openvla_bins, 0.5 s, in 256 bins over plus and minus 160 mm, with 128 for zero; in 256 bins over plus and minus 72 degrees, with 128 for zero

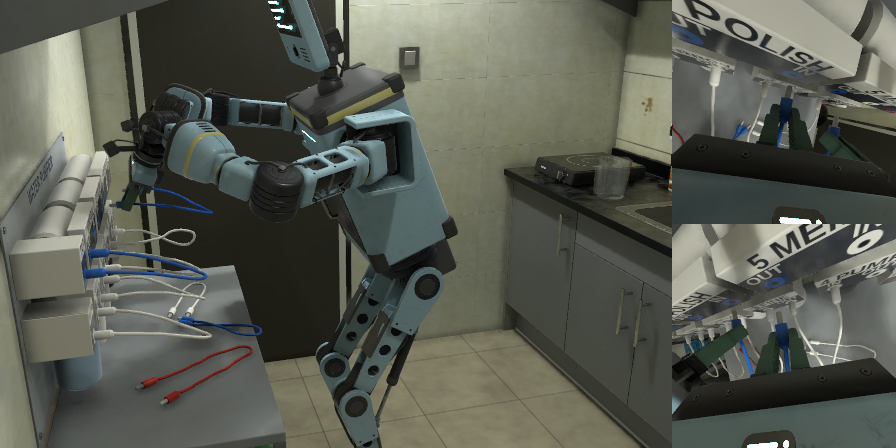R -471 -84 1640, -35 93 -12, -23 4 97, 14. L -471 -49 1556, -48 75 45, -24 -61 76, 14. Base. Camera 1532, -1 -95 -31

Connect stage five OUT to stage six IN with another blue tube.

111 134 125 128 128 128 0 128 128 128 128 128 128 0 128 128 128
